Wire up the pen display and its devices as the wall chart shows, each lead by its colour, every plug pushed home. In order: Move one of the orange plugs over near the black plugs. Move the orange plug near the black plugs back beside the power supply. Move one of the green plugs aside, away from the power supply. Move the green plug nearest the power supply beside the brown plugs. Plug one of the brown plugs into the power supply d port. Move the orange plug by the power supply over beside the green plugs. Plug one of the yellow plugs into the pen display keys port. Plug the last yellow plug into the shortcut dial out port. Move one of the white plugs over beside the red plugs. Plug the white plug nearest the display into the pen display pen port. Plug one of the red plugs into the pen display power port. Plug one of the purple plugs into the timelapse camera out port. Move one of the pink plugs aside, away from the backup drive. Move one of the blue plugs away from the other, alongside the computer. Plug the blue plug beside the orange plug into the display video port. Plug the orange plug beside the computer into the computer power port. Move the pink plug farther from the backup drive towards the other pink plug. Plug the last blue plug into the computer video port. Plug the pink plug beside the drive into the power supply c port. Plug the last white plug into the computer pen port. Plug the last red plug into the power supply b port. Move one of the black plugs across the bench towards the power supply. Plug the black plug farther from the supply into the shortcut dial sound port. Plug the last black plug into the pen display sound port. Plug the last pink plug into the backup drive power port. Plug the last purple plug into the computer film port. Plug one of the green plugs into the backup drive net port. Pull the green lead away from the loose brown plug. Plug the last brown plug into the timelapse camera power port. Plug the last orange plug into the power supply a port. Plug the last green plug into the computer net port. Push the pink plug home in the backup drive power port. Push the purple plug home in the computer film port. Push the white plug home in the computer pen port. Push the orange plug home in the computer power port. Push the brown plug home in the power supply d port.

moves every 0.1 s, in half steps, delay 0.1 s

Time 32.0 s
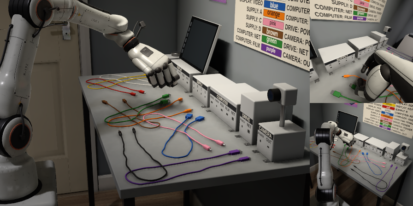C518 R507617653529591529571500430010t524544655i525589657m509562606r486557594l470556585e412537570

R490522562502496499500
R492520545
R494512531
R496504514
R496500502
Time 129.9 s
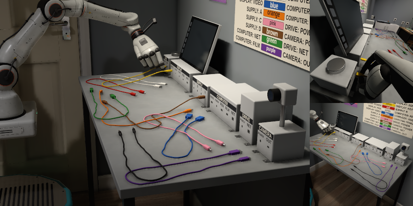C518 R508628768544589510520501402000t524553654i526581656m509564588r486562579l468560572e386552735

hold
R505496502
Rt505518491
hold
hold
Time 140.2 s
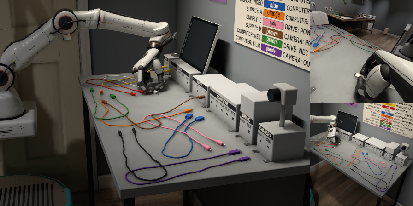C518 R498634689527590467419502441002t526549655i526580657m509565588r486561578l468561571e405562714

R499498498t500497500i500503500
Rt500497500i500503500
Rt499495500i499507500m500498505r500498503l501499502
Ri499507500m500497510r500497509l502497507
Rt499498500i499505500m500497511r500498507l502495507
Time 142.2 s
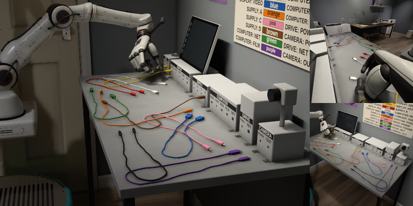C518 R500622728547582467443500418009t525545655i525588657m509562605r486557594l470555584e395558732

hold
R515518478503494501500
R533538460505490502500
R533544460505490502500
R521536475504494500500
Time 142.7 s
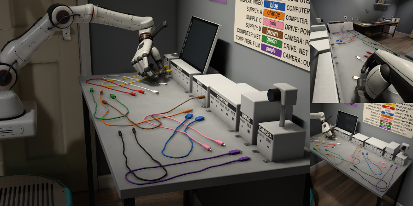C518 R506628723548583472447502415009t525545655i525588657m509562605r486557594l470555584e397558729

R509528486503496501500
R502524492
R499520498
R497514499
R497506499
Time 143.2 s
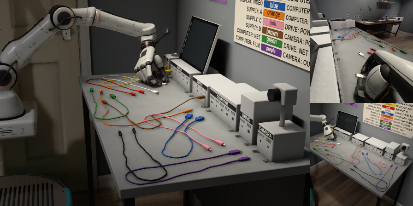C518 R507635722548583473449502414008t525545655i525588656m509562605r486557594l470555584e398559728

hold
Rt499500499
hold
Rt499503499i500498500
Rt500505500i500496500
hold
Ri500496501
Rt500502500i501496500
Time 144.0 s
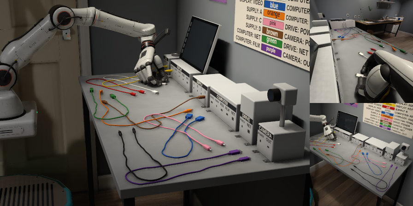C518 R507635721548583473449502414002t525550654i525584656m509562605r486557594l470555584e398559728

Rt500502500i501495500
Rt500503500i501495500
Rt500502499i500498499
Rt501510495i501491494m500500497r500500497l501501497
Rt502517491i503484490m500499495r500500496l501501496
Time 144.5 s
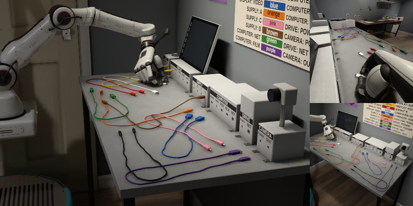C518 R507635722548583473449503414000t525552654i526581656m509562605r486557593l470555584e398559728

R499502498t502519490i503482489r500500496
Rt502520490i504481489m500500495r500500496l501501496
Ri500481489m500500495r500500496
Rt503520490r500500496l501501497
Rm500500496r499501496l500501497
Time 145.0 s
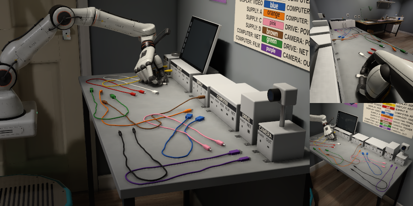C518 R507634721549583474449503414000t522552654i526580657m509561596r486557586l470557578e398559728

R495500498m500500496r499501496l500501497
R481472485500506500500
R463444470500512500500t506521489m500501496r500501496l500501497
R445442452499518498500t506519490i504482489
R432466441499524498500t506521489i504480488m500502498r500502498l500501498
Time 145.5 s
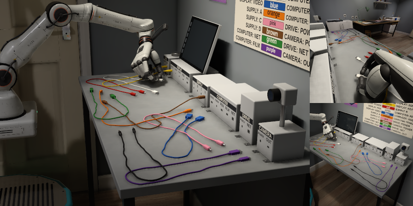C518 R500626715547583470442503418000t523552654i526580657m509562590r486559581l469559573e393553725

R427488437500526500500m500502498r499502499
R425498436498526501500
R434506445498524501500r499502499
R446508454498520501500
R462508468498516501500
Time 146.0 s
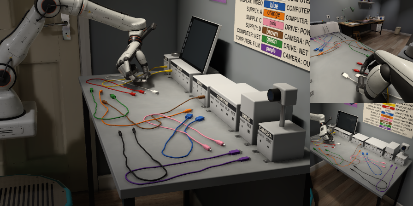C518 R482626700541582461427503432000t524552654i528580657m509564589r485561580l469560572e385544718

R474506478499512503500
R486504487499506503500
R494500494t504516491i501484490r500501499
Rt504512494i500488493m500501498r500501498l500501499
Rt504509496i500491495m500501499
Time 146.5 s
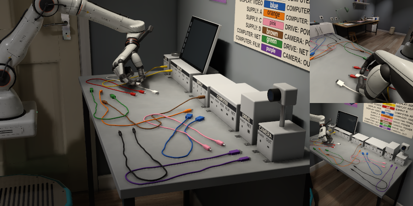C518 R479627697538583458424502435000t524552655i526580657m509564588r485562579l469560572e385544717

Rr500500499
Rt502510495m500499501l501499500
hold
hold
R501506490
R506516478
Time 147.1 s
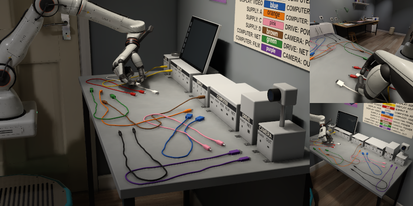C518 R479627697538583458424502435000t526552655i526580657m509564588r486561578l469560571e385544717

R508520477
R508514485
R502506492m500500501r500500501l501500501
hold
Rt500510495
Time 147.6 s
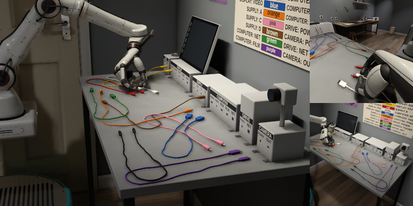C518 R481631693538583458424502436000t526552655i526580657m509564589r486561579l469560572e387545716

hold
Rt500508496i501493496
Rt500503498i500497498
Rt501500500i500501500
Rt501499500
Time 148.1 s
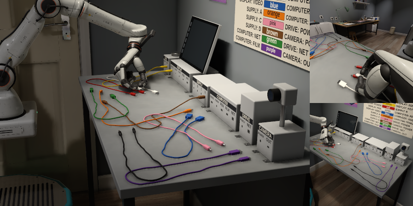C518 R481631693538583458424502435000t526551655i526580657m509564589r486561580l469560572e387545716

Rt501498500i500502500
Rt500497500i500503500
Rt499496500i499505500m500498506r500497504l501498504
Rt498498500m500499508r500496505l500498504
Rm500499508r500497509l501497508
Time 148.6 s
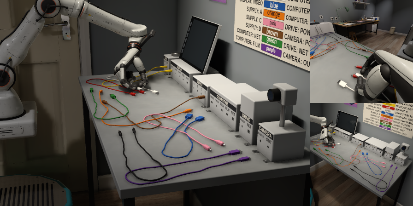C518 R481631693538583458424502435005t526548655i525585657m509563592r486559582l469558574e387545716

Rm499500509r500499507l500499505
Rm499499507r500499505l500500504
Rm500499505r500500503l500500502
Rm500500503r500500503l501500502
Rr500500503l501500502
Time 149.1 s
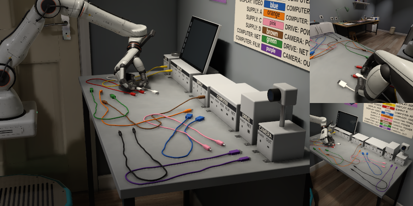C518 R481631693538583458424502435005t525548655i525587657m509561604r486557592l469557582e387545716

Rm500501502l501500502
R499500498l500499502
R500500500500508500500
R502502499500520500500l500499501
R502504499502528499500
R502504499502530499500
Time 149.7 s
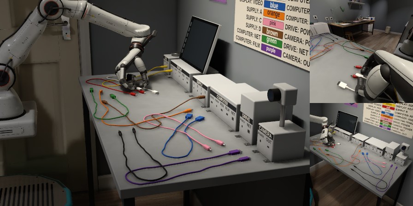C518 R481632693532583454416503446005t525548655i525587657m509562605r486557593l469555584e392549716

R502504499500526500500
R501508497500522500500
R501510497500518500500
R501508497500514500500
hold
